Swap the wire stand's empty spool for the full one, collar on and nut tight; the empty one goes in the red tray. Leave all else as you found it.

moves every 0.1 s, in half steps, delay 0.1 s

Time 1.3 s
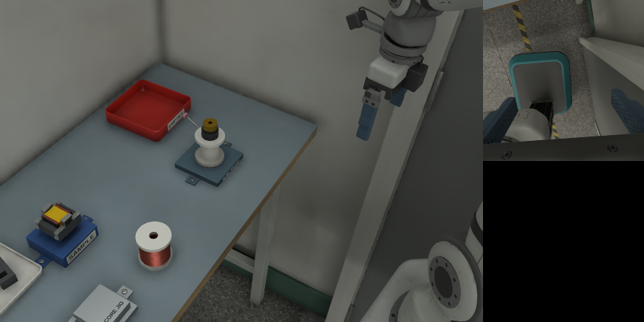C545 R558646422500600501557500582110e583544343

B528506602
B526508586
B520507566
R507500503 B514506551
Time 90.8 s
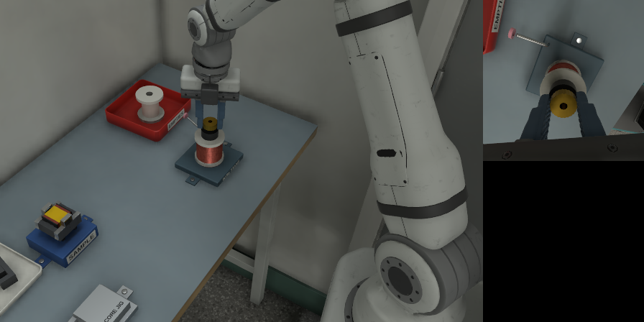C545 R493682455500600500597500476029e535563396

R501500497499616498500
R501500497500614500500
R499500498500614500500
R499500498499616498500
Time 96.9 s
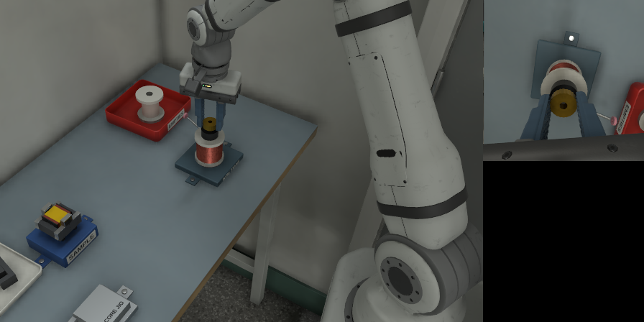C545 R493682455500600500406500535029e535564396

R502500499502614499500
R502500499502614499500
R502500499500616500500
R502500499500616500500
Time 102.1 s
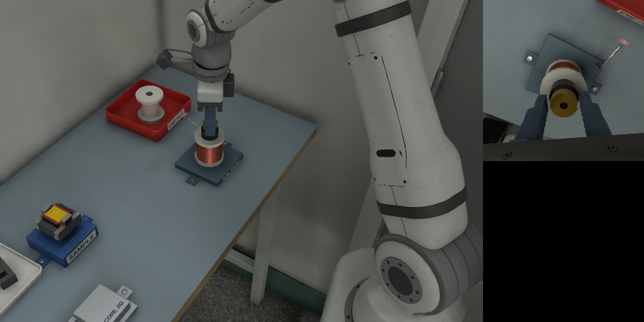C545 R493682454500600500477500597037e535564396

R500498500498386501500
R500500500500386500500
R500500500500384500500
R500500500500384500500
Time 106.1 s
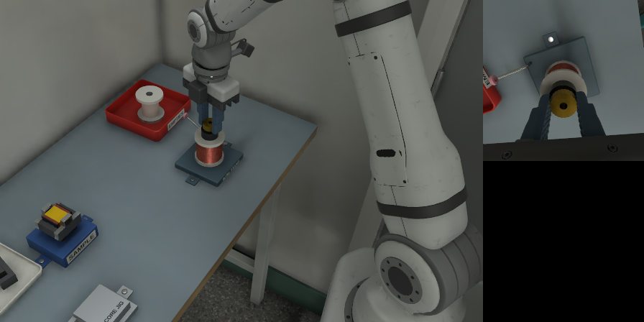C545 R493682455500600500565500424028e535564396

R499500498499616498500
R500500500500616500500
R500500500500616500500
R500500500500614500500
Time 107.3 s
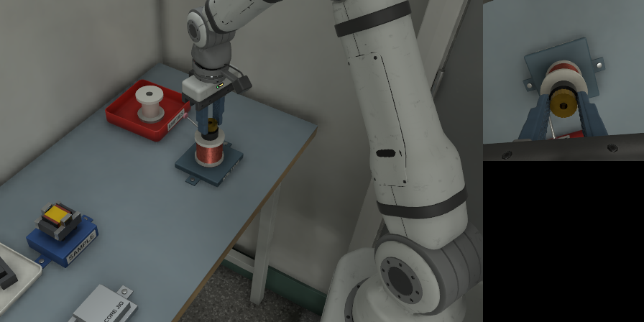C545 R493682455500600500433500426038e535564396

hold
R500498500500490500500
R500498500498450501500
R500500500498410501500
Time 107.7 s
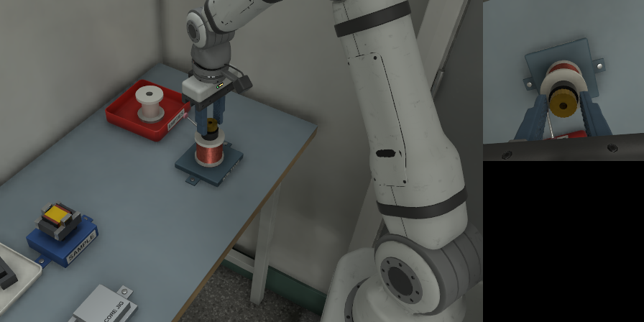C545 R493682455500600500438500422037e535564396

R502500499500392500500
R502500499500388500500
R500498500500388500500
R500500500498388501500
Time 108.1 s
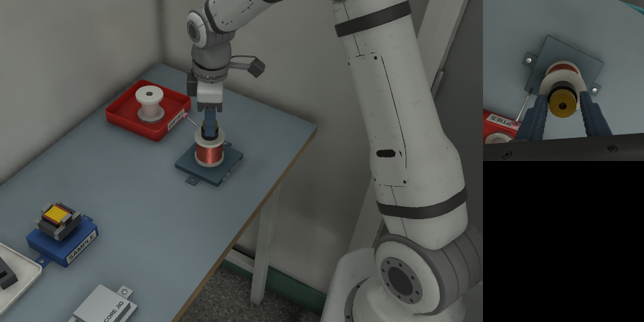C545 R493682454500600500511500401037e535564396

R500500500498388501500
R500500500498388501500
R500500500500388500500
R500500500500388500500
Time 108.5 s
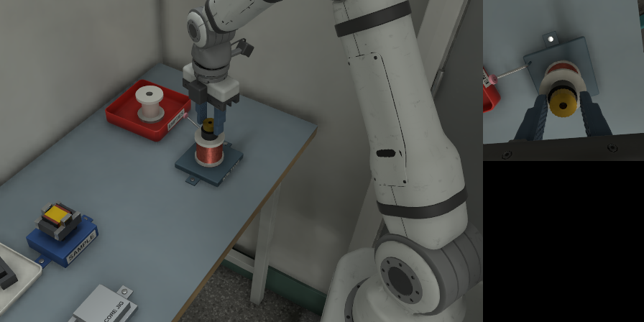C545 R493682455500600500580500439037e535564396

R500498500500388500500
R500498500498388501500
R500500500498388501500
R500500500500398500500
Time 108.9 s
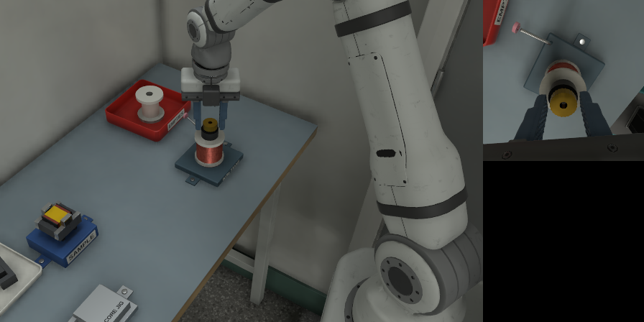C545 R493682455500600500596500526037e535564396

R500500500500436500500
hold
hold
R502500499500500500463
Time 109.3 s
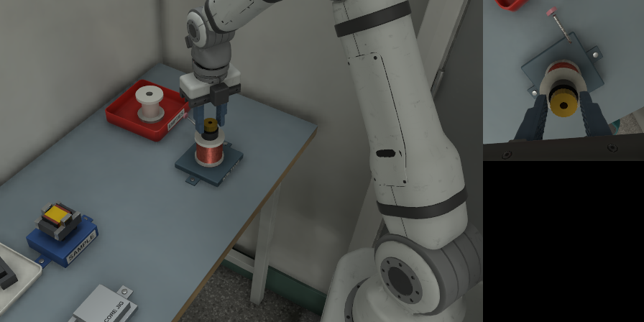C545 R493682455500600500585500552037e535564396

hold
hold
hold
hold
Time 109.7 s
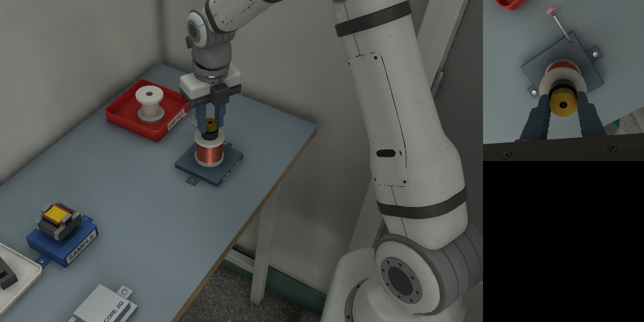C545 R493682454500600500585500552029e535564396

hold
R500500500500510500500
R500500500500544500500
R500500500500578500500
R500500500502594499500
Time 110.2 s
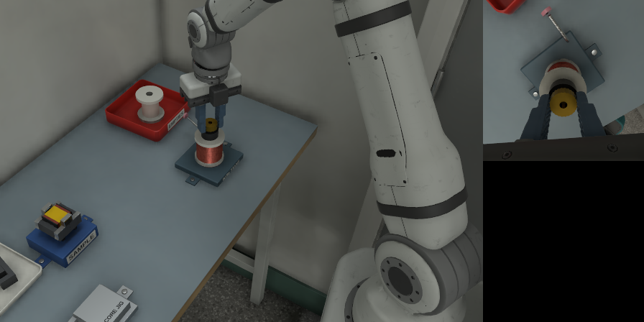C545 R493682454500600500591500541029e535564396

R500500500502596499500
R501500502502596499500
R501500502500596500500
R501500502501596497500
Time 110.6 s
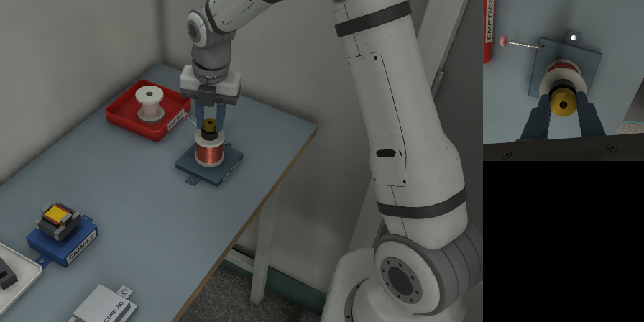C545 R493682454500600500596500474029e535564396

R501500502501590497500
R503500501500568500500
R503500501500546500500
R503500501500534500500
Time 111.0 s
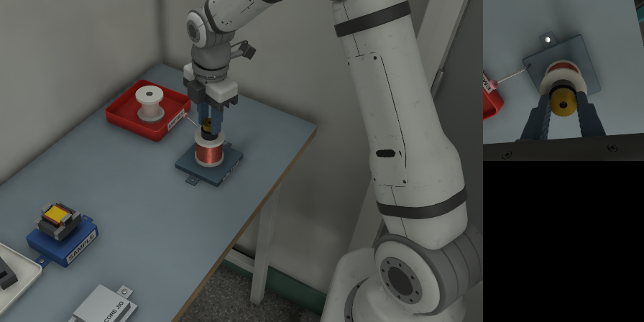C545 R493682454500600500563500423029e535564396

R503500501499532498500
R503500501501534497500
R500500500500500500500
hold
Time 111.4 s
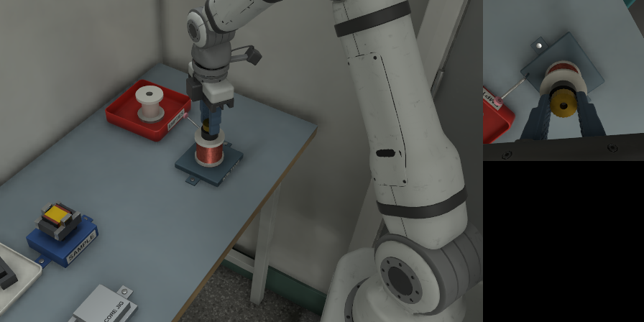C545 R493682455500600500543500410029e535564396

hold
hold
hold
R499500498500502500500
R499500498500518500500
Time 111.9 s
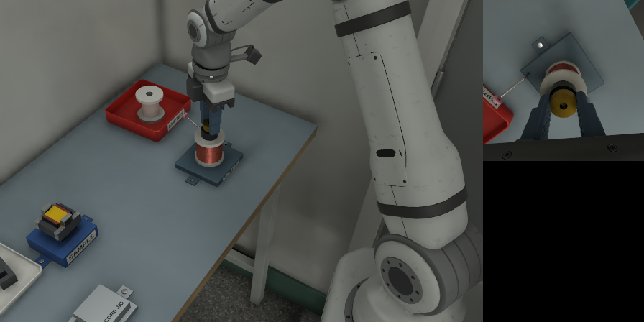C545 R493682455500600500548500412028e535564396

R499500498500536500500
R499500498500546500500
R500500500500548500500
R500500500500548500500
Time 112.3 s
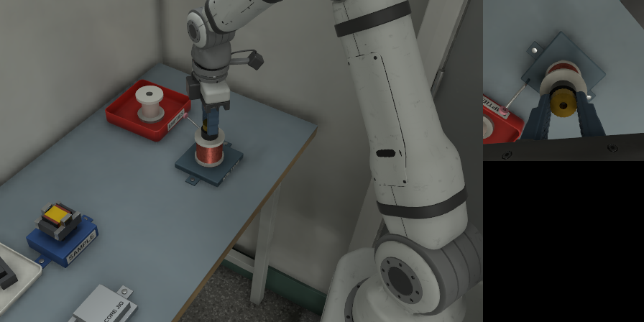C545 R493682455500600500522500402029e535564396

R500500500500550500500
R500500500500550500500
R500500500500548500500
R502500499500530500500
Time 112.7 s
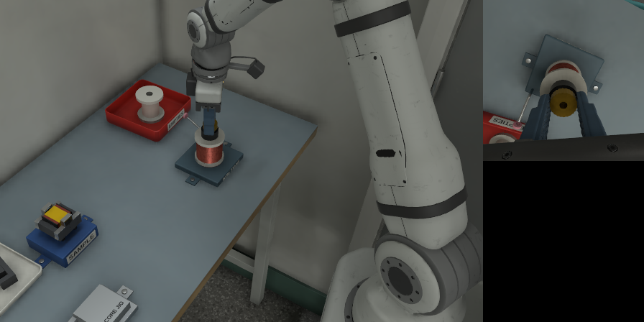C545 R493682455500600500488500401030e535564396

R502500499500512500500
hold
hold
R500500500500502500521
hold
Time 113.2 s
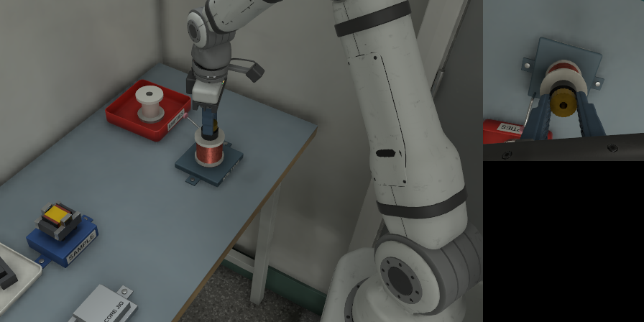C545 R493682455499600500483500401029e535564396

hold
hold
hold
hold
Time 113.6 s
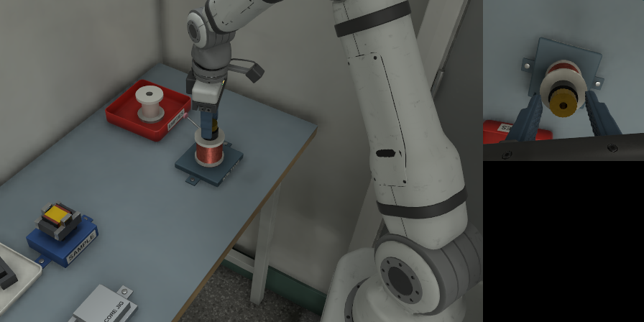C545 R493682455500600500482500402050e535564396

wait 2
R502480499
R502458499500492500540
R502442496500460500540
R506438494500426500540
